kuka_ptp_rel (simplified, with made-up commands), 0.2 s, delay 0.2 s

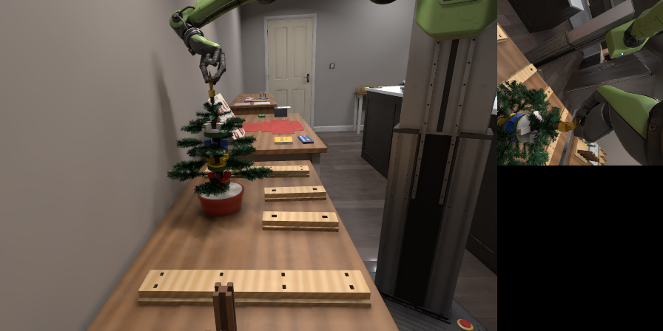R joints -58 107 41 101 -6, 358 -576 1153, 50 27 -83, -44 90 2, 3, tips 13 37 124, 23 54 126, 6 56 125, -10 43 56. Torso joints 850. Base. Camera 986 33 1170, -75 -58 -32, -59 80 -5

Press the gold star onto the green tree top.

PTP_REL {A1 0.08, A2 -0.03, A3 -0.11, A4 -0.04, A5 0.01}
GRIP(0.0)
SET_thumb({thumb_x -3.3, thumb_y -20.0, thumb_z 8.0})
SET_index({index_x 2.4, index_y 11.2, index_z 4.6})
SET_middle({middle_x 0.6, middle_y 9.5, middle_z 4.8})
